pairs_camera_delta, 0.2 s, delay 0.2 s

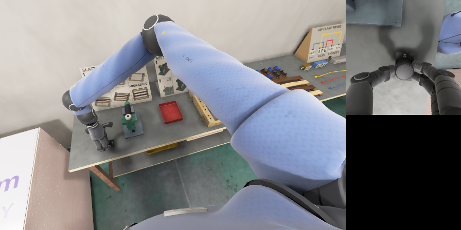R -397 161 908, 0 63 78, 30 74 -60, 38, tips 0 -30 176, 15 30 178, -15 31 178. Base. Head -17 51. Camera 848, 0 -63 -78

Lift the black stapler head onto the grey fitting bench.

position x=-1 y=+6 z=+8 rotation rx=+0.2 ry=-0.2 rz=+0.2 grip=-15 thumb thumb_x=+0 thumb_y=+16 thumb_z=-5 index index_x=+0 index_y=-11 index_z=-3 middle middle_x=+0 middle_y=-13 middle_z=-3 | base forward=+0 left=+0 turn_left=+0.0
